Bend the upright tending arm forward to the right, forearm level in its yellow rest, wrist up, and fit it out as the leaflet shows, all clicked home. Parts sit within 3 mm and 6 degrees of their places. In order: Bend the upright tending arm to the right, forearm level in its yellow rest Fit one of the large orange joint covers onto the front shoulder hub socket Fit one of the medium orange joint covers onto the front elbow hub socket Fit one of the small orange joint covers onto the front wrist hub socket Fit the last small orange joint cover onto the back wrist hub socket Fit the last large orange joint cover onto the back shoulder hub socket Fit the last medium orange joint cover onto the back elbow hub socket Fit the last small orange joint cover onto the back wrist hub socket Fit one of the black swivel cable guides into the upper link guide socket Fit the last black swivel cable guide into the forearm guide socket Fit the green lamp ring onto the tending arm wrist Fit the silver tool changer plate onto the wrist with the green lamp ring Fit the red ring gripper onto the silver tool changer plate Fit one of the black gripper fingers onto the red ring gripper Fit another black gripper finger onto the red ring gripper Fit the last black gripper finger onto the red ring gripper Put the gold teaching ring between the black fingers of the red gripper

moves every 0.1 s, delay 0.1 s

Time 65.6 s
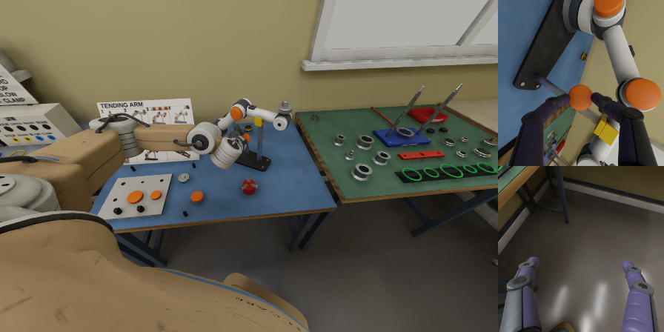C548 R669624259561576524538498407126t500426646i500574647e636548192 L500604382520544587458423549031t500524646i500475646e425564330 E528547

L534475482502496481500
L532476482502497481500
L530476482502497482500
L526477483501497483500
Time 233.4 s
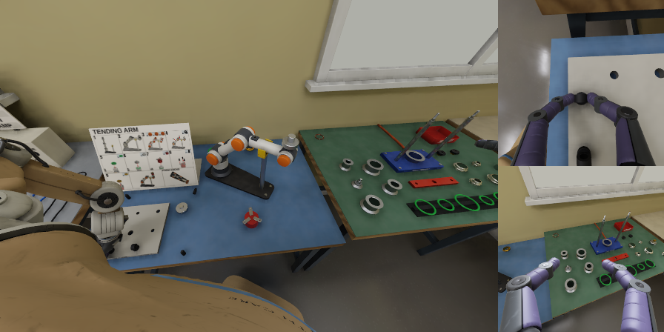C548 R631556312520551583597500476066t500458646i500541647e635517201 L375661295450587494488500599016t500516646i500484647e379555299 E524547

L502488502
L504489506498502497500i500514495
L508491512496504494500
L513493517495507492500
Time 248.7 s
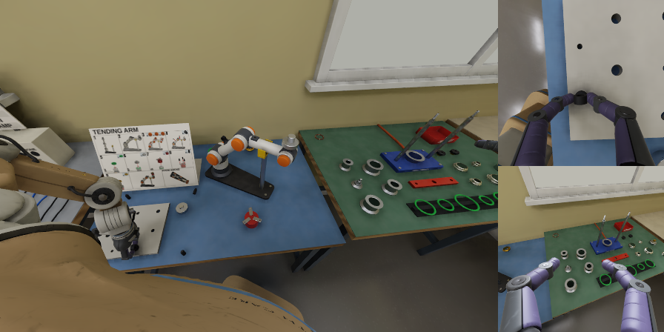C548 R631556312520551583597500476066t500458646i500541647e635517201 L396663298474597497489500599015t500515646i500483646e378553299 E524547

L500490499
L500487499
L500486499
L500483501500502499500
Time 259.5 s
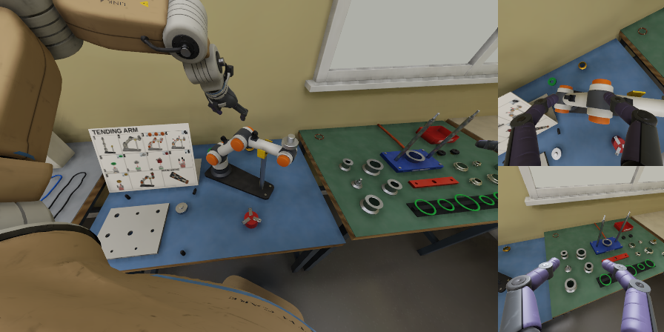C548 R630556311520551583597500476066t500458646i500541647e634516200 L480578381514577562595507471070t500544646i500457647e422507321 E524547

L458509509516494493500e456528499
L456510509516494493500e454533496
L459510509515494494500e458535493
L464509507514494494500e461537490
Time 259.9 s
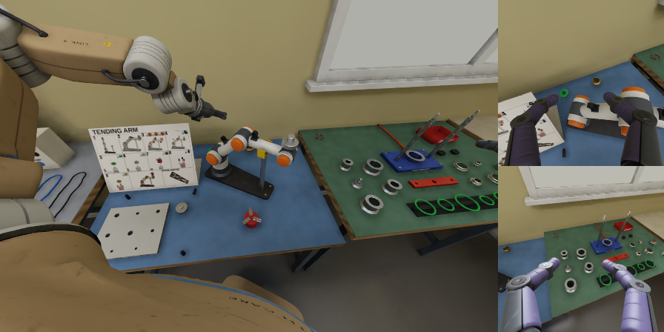C548 R630556311520551583597500476066t500458646i500541647e634516200 L463582386514559579598502481070t500544646i500457647e403520319 E524547

L474505504510496496500
L487501501
hold
hold
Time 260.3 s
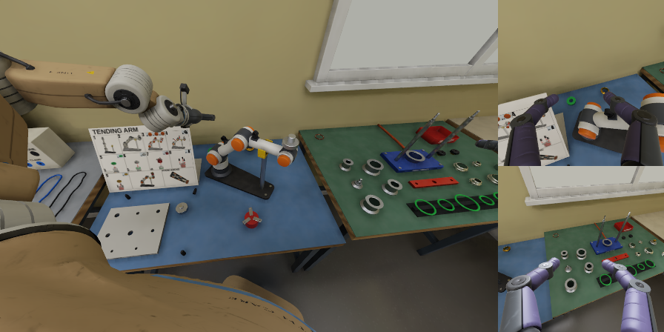C548 R631556311520551583597500476066t500458646i500541647e635516201 L456583387513551585599500484070t500544646i500457647e395527316 E524547

hold
hold
hold
L501498498
hold
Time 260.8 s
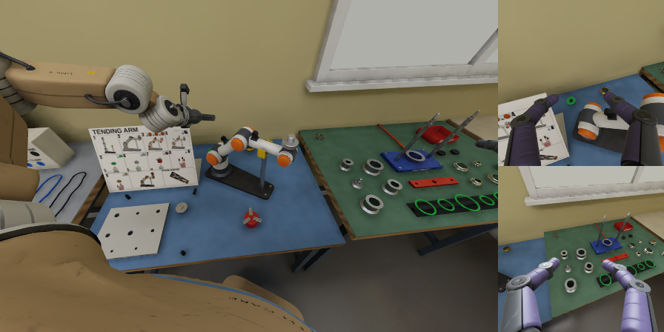C548 R631556311520551583597500476066t500458646i500541647e635516201 L456583387513551585599501484070t500544646i500457647e395527316 E524547

hold
hold
hold
B501501494
B502503484
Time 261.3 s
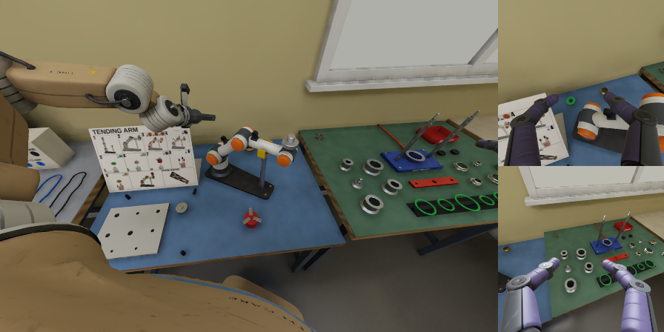C548 R631556311520551583597500476066t500458646i500541647e634516200 L457583387513551585599501484070t500544646i500457647e396527317 E524547

B503505472
B504507461
B505509451
B507510442
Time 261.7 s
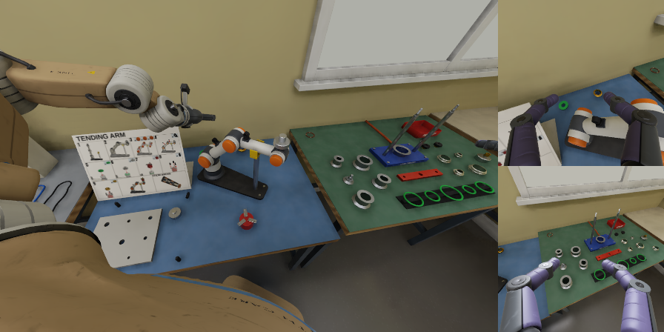C548 R631556311520551583597500476066t500458646i500541647e633516198 L457583387513551585599501484070t500544646i500457647e397527319 E524547

B508511434
B508512428
L500498499 B509513423
B510514421
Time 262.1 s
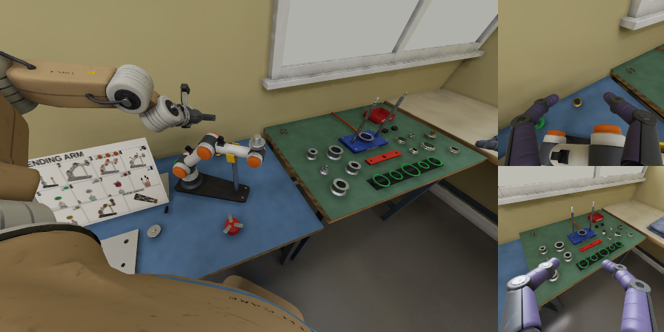C548 R631556311520551583597500476066t500458646i500541647e633516197 L457583387513552585599501484070t500544646i500457647e398527320 E524547

B509514420
B509514420
B509513425
B508512431
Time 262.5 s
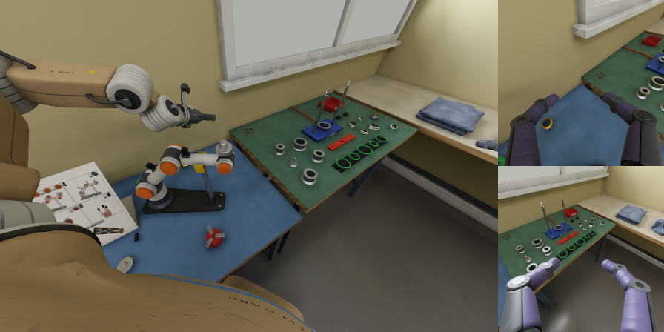C548 R631556311520551583597500476066t500458646i500541647e633516198 L457583387513552585599501484070t500544646i500457647e398527320 E524547

B507511437
B506509445
B506508454
B504506465
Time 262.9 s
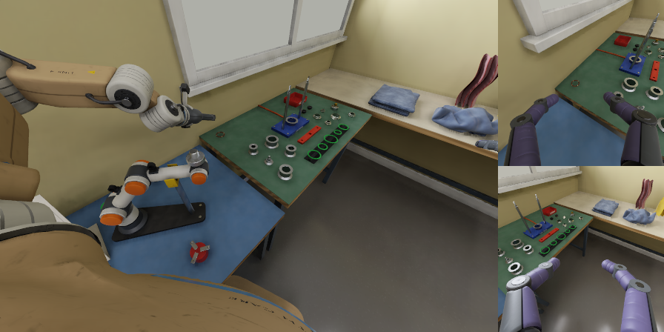C548 R631556311520551583597500476066t500458646i500541647e634516199 L457583387513552585599501484070t500544646i500457647e397527318 E524547

B503504475
B501502487
hold
hold
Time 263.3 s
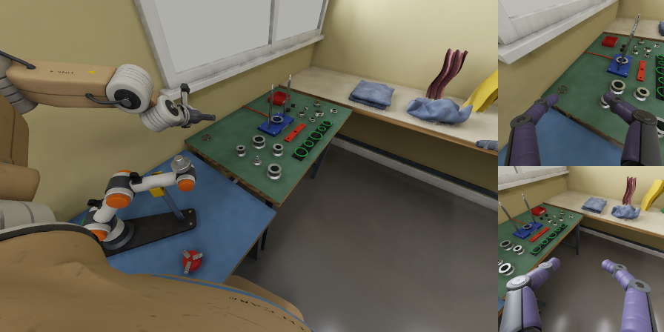C549 R630556311520551583597500476066t500458646i500541647e634516200 L457583387513552585599501484070t500544646i500457647e395527316 E524547

hold
hold
E503500
E521500
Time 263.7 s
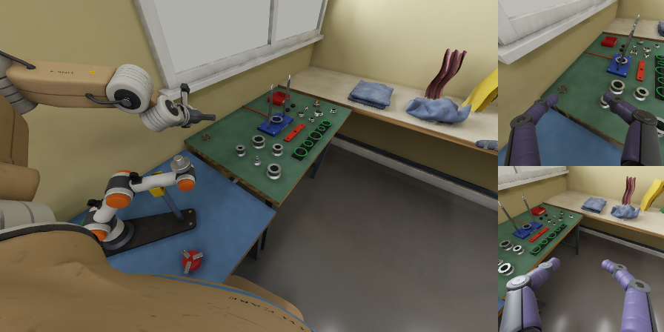C548 R631556311520551583597500476066t500458646i500541647e634516201 L457583387513551585599501484070t500544646i500457647e395527316 E524547

E551500
E584500
E606500
E610500
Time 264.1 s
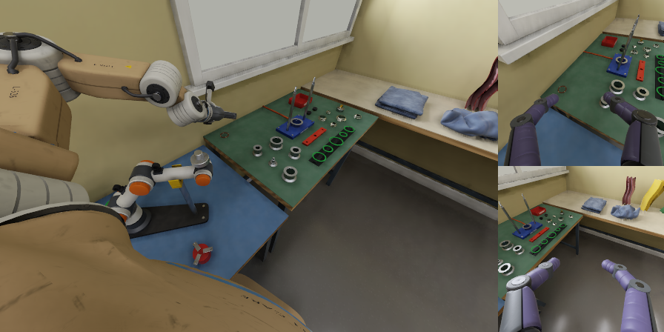C548 R646556280539551577589500455066t500458646i500541647e625516171 L494583393532551579593501462070t500544646i500457647e418527338 E537547

E594500
E562500
hold
hold
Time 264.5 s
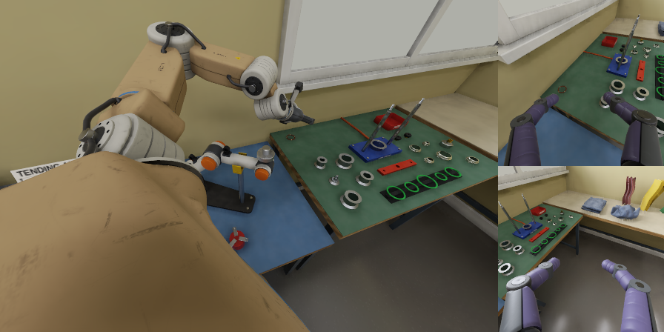C548 R655556223564551557566500425066t500458646i500541647e595516130 L555583384559551562572501431070t500544646i500457647e464527361 E559547

hold
hold
hold
hold
L495487499499499500500
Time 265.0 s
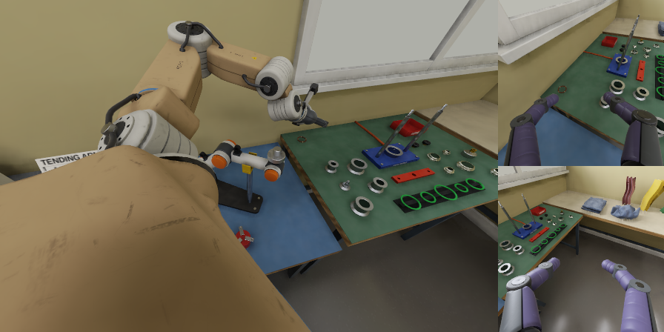C548 R654556219566551555564500423066t500458646i500541647e592516127 L559583383561551561570501429070t500544646i500457647e467527362 E560547

L491478502497497500500
L486485513494492501500
L483498525490487502500
L481511531489485502500
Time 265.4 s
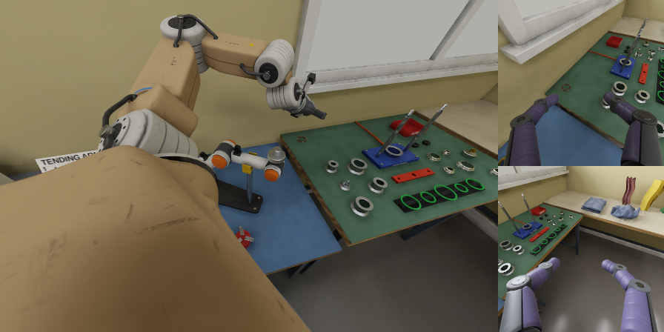C548 R654556219566551555564500423066t500458646i500541647e592516128 L553579389554558562578495437070t500544646i500457647e465524361 E560547

L480520531489485502500
L478526530489485501500
L476528527490485501500
L474531525490484501500
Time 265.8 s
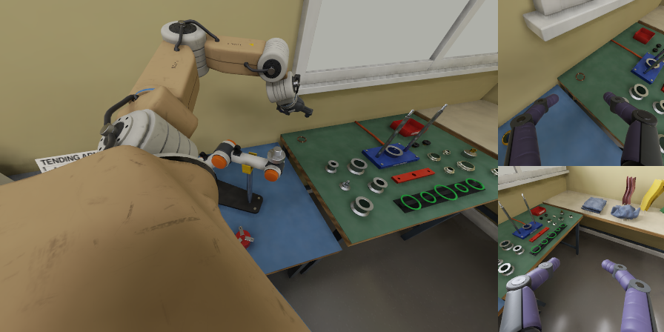C548 R654556219566551555564500423066t500458646i500541647e592516127 L544590402538569562590488457070t500544646i500457647e464528362 E560547

L473532524490484501500e505505501
L472533522491484501500e505507501
L469535520491483501500e506511502
L467535517492483501500e504514502
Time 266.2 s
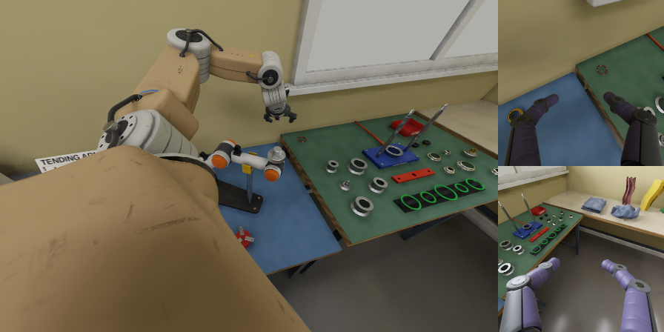C548 R654556219566551555564500423066t500458646i500541647e592516127 L532605412523578558597485482070t500544646i500457647e465531362 E560547

L465535516492483501500e503516502
L464534513493484500500e500516502
L462534511493483500500
L460532509494483501500
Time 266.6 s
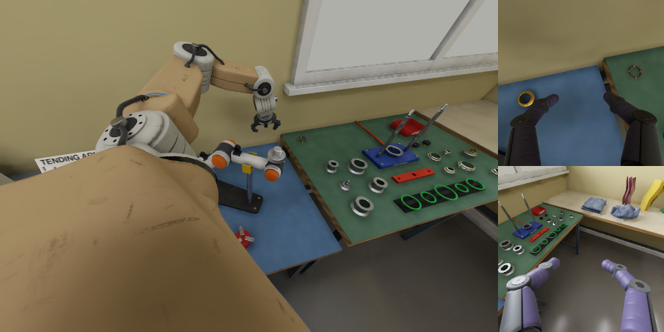C548 R654556219566551555564500423066t500458646i500541647e592516127 L516621418508585552598485509070t500544646i500457647e465538363 E560547

L459530507494483501500
L457529505494482501500
L456526503495482501500
L454524501495483501500
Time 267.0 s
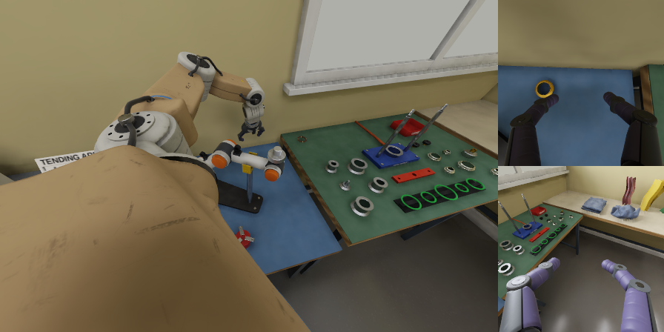C548 R654556219566551555564500423066t500458646i500541647e592516127 L498635420494589545593489535070t500544646i500457647e464543363 E560547

L452522499495483500500
L451519497496482500500
L450517495496482501500
L451514493496482502500
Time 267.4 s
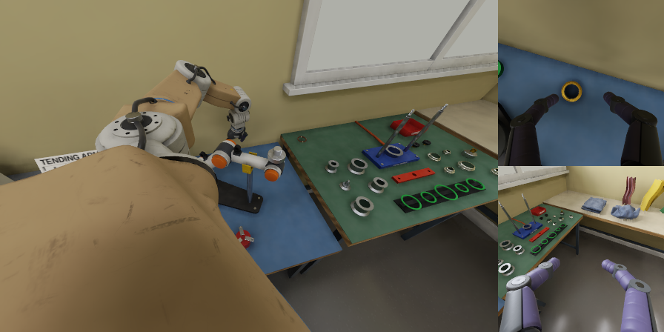C548 R654556219566551555564500423066t500458646i500541647e592516127 L476644420482592536580492559070t500544646i500457647e459547362 E560547

L451511492496482502500
L450509490497482501500
L449508489498482501500
L449508487498482502500
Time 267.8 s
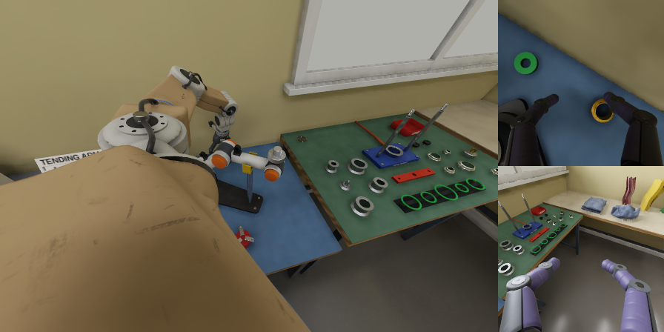C548 R654556219566551555564500423066t500458646i500541647e592516127 L455650416472593525561497579070t500544646i500457647e454550361 E560547

L451507485498482503500
L451507483499482503500
L454508482500482503500
L461508483501484503500
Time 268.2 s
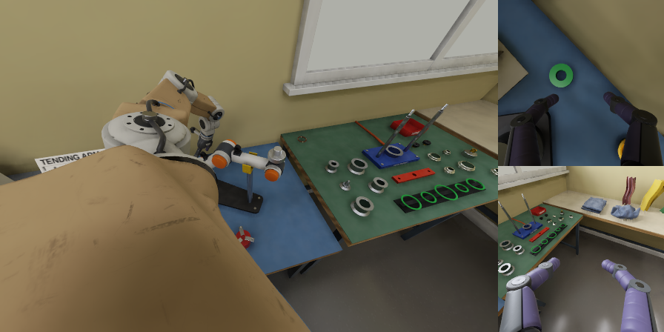C548 R655556219566551555564500423066t500458646i500541647e593516127 L434654409463592515538500593070t500544646i500457647e449552360 E560547

L468507485502487503500
L482503490501492502500
L494500496
hold
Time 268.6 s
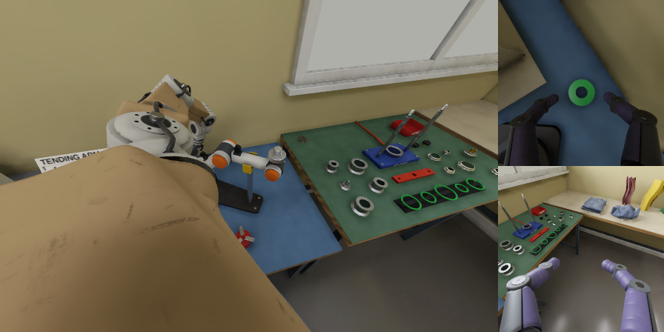C548 R655556219566551555564500423066t500458646i500541647e593516127 L425656405459591511526500597070t500544646i500457647e448554359 E560547

hold
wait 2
L501498499
L502498499
hold
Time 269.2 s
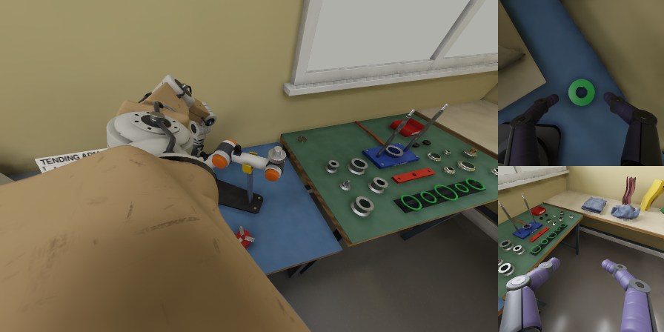C548 R655556219566551555564500423066t500458646i500541647e593516127 L426656405459591511526500597070t500544646i500457647e448554359 E560547

hold
hold
L498508499
L496517500
L495520500
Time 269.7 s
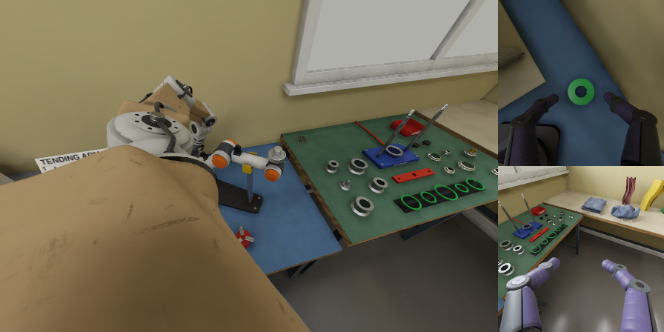C548 R655556219566551555564500423066t500458646i500541647e593516128 L425659405459591511526500597070t500544646i500457647e451557359 E560547

L496518501
L496514500
L497509499
L498504499
